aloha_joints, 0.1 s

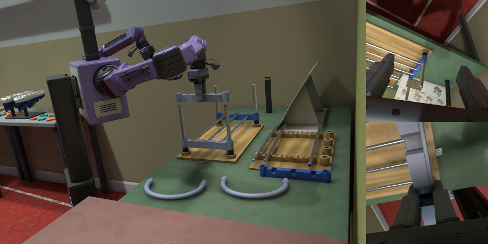R joints 117 66 74 120 -39 -113 -37, 425 -249 268, -1 0 -100, -80 -60 0, 23. L joints 149 81 60 126 -38 -103 43, 425 277 371, 32 -22 -92, 56 83 0, 94. Torso joints 831. Base. Camera -173 -1439 543, 37 89 -27, 90 -42 -12
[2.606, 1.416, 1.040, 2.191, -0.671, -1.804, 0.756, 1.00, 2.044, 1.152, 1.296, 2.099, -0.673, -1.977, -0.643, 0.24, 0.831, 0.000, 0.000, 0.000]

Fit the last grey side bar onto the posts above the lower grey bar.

[2.606, 1.416, 1.040, 2.191, -0.670, -1.804, 0.756, 1.00, 2.037, 1.144, 1.301, 2.098, -0.680, -1.964, -0.662, 0.01, 0.831, 0.000, 0.000, 0.000]
